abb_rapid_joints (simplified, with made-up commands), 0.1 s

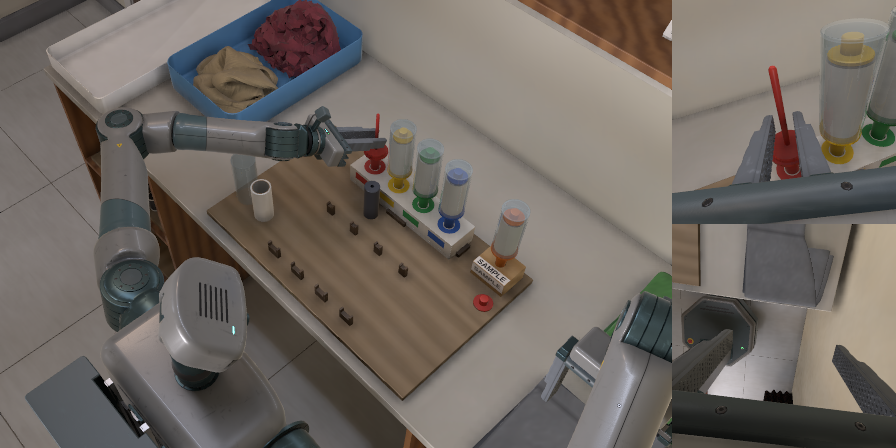R joints 5 133 22 92 -42 109 -162, 379 -467 478, 0 0 -100, 0 -100 0, 128. L joints 82 64 -83 115 -146 43 -120, 751 311 169, 88 -23 -41, -26 -97 0, 24. Torso joints 586. Base. Camera -145 -535 1461, 41 45 -80, 74 -67 0
T_ROB_R: MoveAbsJ [4.9,133.2,22.4,92.5,-42.3,109.0,-161.9], v10, fine, tool0;
T_ROB_R: g_MoveTo 128.0;
T_ROB_L: MoveAbsJ [81.8,64.3,-83.4,115.5,-145.8,42.9,-120.1], v10, fine, tool0;
T_ROB_L: g_MoveTo 23.7;
Set_torso [585.6];
Set_base [0.0,0.0,0.0];

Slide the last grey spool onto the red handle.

T_ROB_L: MoveAbsJ [81.8,64.8,-83.3,116.0,-145.7,43.0,-120.1], v20, fine, tool0;
